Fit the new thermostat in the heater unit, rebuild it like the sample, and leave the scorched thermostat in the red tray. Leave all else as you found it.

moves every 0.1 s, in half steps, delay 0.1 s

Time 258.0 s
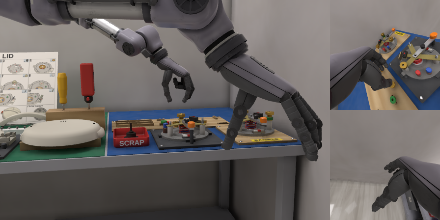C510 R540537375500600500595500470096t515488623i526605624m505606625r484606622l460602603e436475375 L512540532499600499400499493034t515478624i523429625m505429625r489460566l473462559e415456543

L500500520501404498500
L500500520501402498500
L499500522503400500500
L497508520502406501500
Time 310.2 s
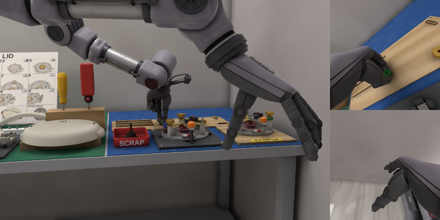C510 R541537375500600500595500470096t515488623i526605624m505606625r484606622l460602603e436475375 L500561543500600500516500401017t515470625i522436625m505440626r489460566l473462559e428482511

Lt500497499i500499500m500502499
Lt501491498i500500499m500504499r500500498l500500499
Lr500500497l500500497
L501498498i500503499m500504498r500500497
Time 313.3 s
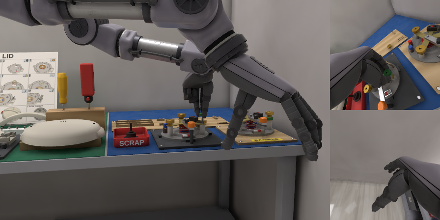C510 R541537375500600500595500470096t515488623i526605624m505606625r484606622l460602603e436475375 L530546498500600500516500401014t515468624i522437625m505441625r488458556l472460551e453484476

hold
L499502502
L497504500500504500500
L498506499500520500500
L500506497500536500500
L498506499500544500500
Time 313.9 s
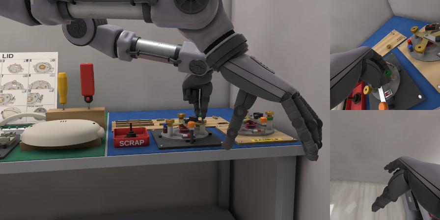C510 R541537375500600500595500470096t515488623i526605624m505606625r484606622l460602603e436475375 L529547498500600500506500400014t515468624i522437625m505441625r488458556l472460551e449486477

L500504500500546500500
L500504500500546500500
L500504500500542497500
L499502502500526497500
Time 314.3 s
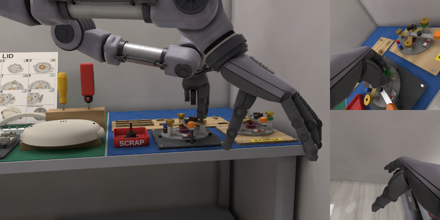C510 R541537375500600500595500470096t515488623i526605624m505606625r484606622l460602603e436475374 L529548498499600500472500404014t515468624i522437625m505441625r488458556l472460551e440488481

L500500500500510500500
hold
hold
hold
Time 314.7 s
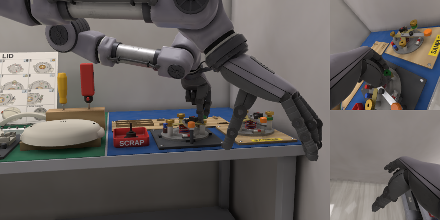C510 R541537375500600500595500470096t515488623i526605624m505606625r484606622l460602603e436475375 L529549498500600500464500407014t515468624i522437625m505441625r488458556l472460551e439489481

hold
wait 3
L498510499
L498518499
L500516500
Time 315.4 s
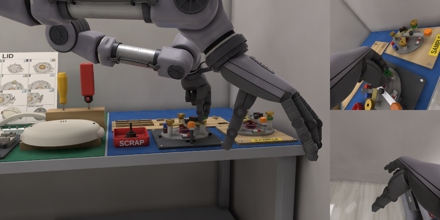C510 R541537375500600500595500470096t515488623i526605624m505606625r484606622l460602603e436475375 L529550498500600500464500407014t515468624i522437625m505441625r488458556l472460551e439489481

L503512500
hold
Lm500504499r500499500
L498504499
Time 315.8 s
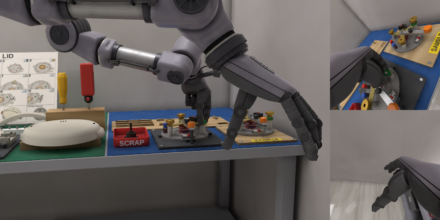C510 R541537375500600500595500470096t515488623i526605624m505606625r484606622l460602603e436475375 L529552498500600500464500407014t515469624i522437625m505442624r488457556l472460551e440489481

hold
Lt500492498i500504499m500503499
Lt500497500i500501500m500501500
Lt500501500i500499500m500499500
hold
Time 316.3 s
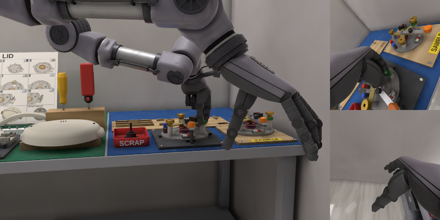C510 R541537375500600500595500470096t515488623i526605624m505606625r484606622l460602603e436475375 L529552498500600500464500407016t515470625i522437625m505442624r488457556l472460551e440489481

Lt500500499i500499500m500498500
Lt500500499i500499500
L500502500t500503500i500497500m500496501
Lt500507500i501493500m500488502r500502503l500501502
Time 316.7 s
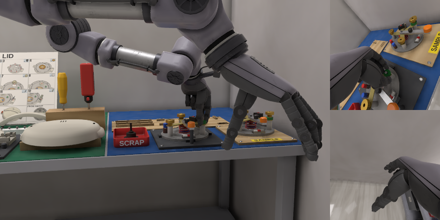C510 R541537375500600500595500470096t515488623i526605624m505606625r484606622l460602603e436475375 L529552498500600500464500407018t515471624i522435625m505441623r488457556l472460551e440489481

Lm500485502r500503506l500501504
Lm500491501r500503507l500501504
Lm500498500r500501506l500501505
Lr500500504l500501504
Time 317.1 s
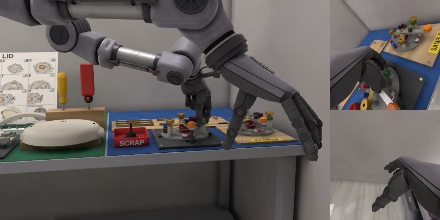C510 R541537375500600500595500470096t515488623i526605624m505606625r484606622l460602603e436475375 L529552498500600500464500407034t515477624i523429625m505428625r489460563l473461556e440489481

Lm500501500l500501504
hold
L500496500r500500501
L500478500
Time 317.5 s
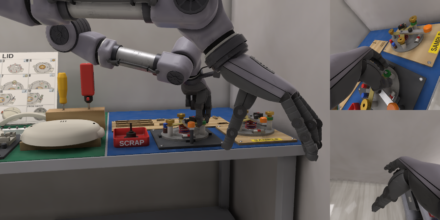C510 R541537375500600500595500470096t515488623i526605624m505606625r484606622l460602603e436475375 L529552498500600500464500407034t515478624i523429625m505429625r489460565l473462559e440489481

L500458503
L503446522
L505446546
L508464576
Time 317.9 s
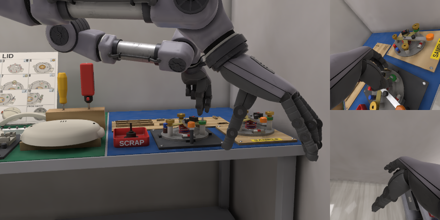C510 R541537374500600500595500470096t515488623i526605624m505606625r484606622l460602603e436475374 L530541503500600500464500407034t515478624i523429625m505429625r489460566l473462560e439488487

L511490596
L514500605
L512500604
L512500601
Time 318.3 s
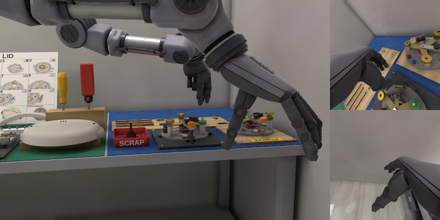C510 R541537375500600500595500470096t515488623i526605624m505606625r484606622l460602603e436475375 L532540525500600500464500407034t515478624i523429625m505429625r489460566l473462560e441483503

L513506597
L511534576
L506560549
L501566518
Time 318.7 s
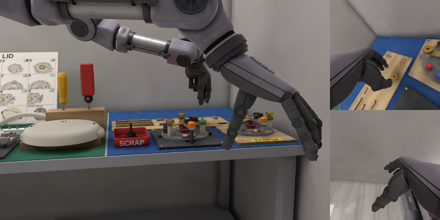C510 R541537375500600500595500470096t515488623i526605624m505606625r484606622l460602603e436475375 L535547541500600500464500407034t515478624i523429625m505429625r489460566l473462560e446479509

L500556503
L500530497
L498512499
hold
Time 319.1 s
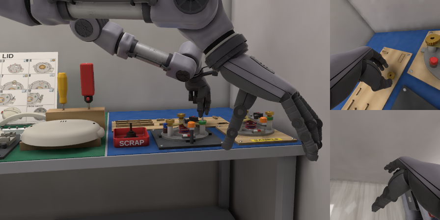C510 R540537375500600500595500470096t515488623i526605624m505606625r484606622l460602603e436475375 L534554542500600500464500407034t515478624i523429625m505429625r489460566l473462560e449480505

L501500498
hold
hold
L500516500
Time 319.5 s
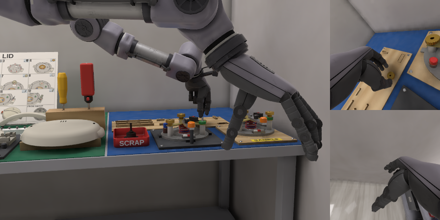C510 R541537375500600500595500470096t515488623i526605624m505606625r484606622l460602603e436475375 L535554542500600500464500407034t515478624i523429625m505429625r489460566l473462560e449480505

L502532501
L503534500
L500526500
L500514500
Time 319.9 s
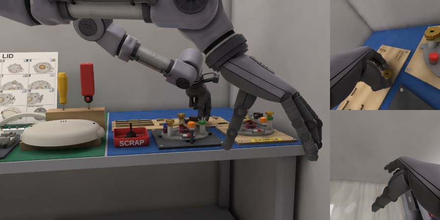C510 R541537375500600500595500470096t515488623i526605624m505606625r484606622l460602603e436475375 L535561542500600500464500407034t515478624i523429625m505429625r489460566l473462560e453480501

hold
hold
hold
Lm500501500
Lt500496500i500504500m500505500
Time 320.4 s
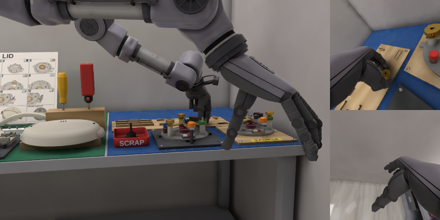C510 R540537375500600500595500470096t515488623i526605624m505606625r484606622l460602603e436475375 L535561542500600500464500407034t515478624i523429625m505429625r489460566l473462560e453479501

hold
Li500504500m500505500
Lt500497500i500504500m500505500
Li500504500m500505500
